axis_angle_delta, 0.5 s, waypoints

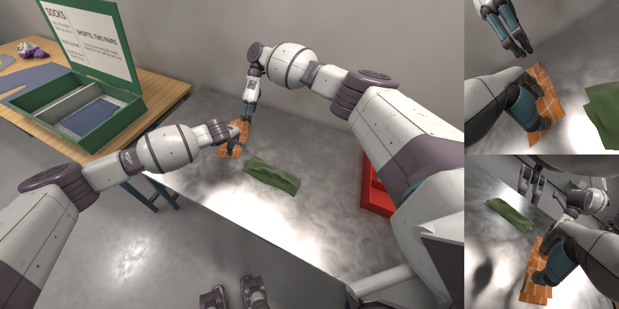R 758 -264 125, -3 1 -100, -79 61 2, 56, tips 21 20 153, 30 96 154, 6 96 154. L 659 -147 22, 1 -1 -100, -85 52 -2, 56, tips 22 -20 153, 30 -96 155, 5 -96 155. Base. Head -14 54. Camera 163 -18 673, 56 -14 -81, -25 -97 0

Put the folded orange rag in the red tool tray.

right position: 2.2 4.9 -2.9; rotation: -0.01 -0.07 1.00 6.0; gripper: 5.6; thumb: 0.0 0.0 0.0; index: 0.0 0.0 0.0
left position: -1.5 1.7 -0.3; rotation: 0.59 -0.73 -0.34 0.1; gripper: 5.9; thumb: 0.0 0.2 0.0; index: 0.0 0.0 0.0; middle: 0.0 0.1 0.0
head: 0.1 0.0
